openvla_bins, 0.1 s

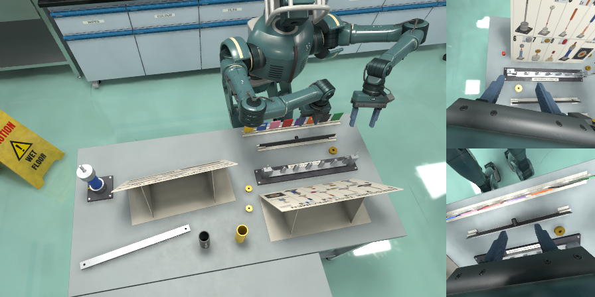R 361 -113 1260, -3 49 87, 99 -10 9, 57. L 522 -94 1115, -4 86 51, -100 -3 -2, 65. Base. Camera 1170, 3 -48 -88

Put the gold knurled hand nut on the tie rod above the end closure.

135 133 129 128 128 128 132 134 140 124 128 134 138 92 128 128 128
